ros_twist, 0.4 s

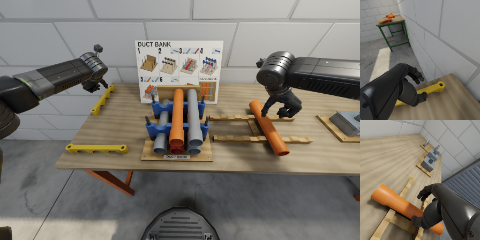R 510 -368 96, 0 -3 -100, -1 -100 3, 49, tips 15 15 124, 23 79 125, 7 79 125, -10 41 66, -21 39 60. L 723 433 78, 48 -2 -88, -2 -100 1, 30, tips 15 -24 124, 24 -69 126, 6 -69 126, -10 -40 66, -21 -39 60. Base. Head 1 39. Camera 169 1 449, 65 1 -76, 1 -100 0

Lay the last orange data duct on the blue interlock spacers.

right_twist: {linear: {x: -0.004, y: 0.002, z: -0.029}, angular: {x: 0.00, y: 0.00, z: 0.00}}
right_gripper: {position: 0.049}
right_thumb: {thumb_x: 0.000, thumb_y: 0.000, thumb_z: 0.000}
right_index: {index_x: 0.000, index_y: 0.000, index_z: 0.000}
right_middle: {middle_x: 0.000, middle_y: 0.000, middle_z: 0.000}
right_ring: {ring_x: 0.000, ring_y: 0.000, ring_z: 0.000}
right_little: {little_x: 0.000, little_y: 0.000, little_z: 0.000}
left_twist: {linear: {x: 0.000, y: 0.000, z: 0.000}, angular: {x: 0.00, y: 0.00, z: 0.00}}
left_gripper: {position: 0.030}
left_thumb: {thumb_x: 0.000, thumb_y: 0.000, thumb_z: 0.000}
left_index: {index_x: 0.000, index_y: 0.000, index_z: 0.000}
left_middle: {middle_x: 0.000, middle_y: 0.000, middle_z: 0.000}
left_ring: {ring_x: 0.000, ring_y: 0.000, ring_z: 0.000}
left_little: {little_x: 0.000, little_y: 0.000, little_z: 0.000}
cmd_vel: {linear: {x: 0.000, y: 0.000}, angular: {z: 0.000}}
head: {pan: 0.00, tilt: 0.00}
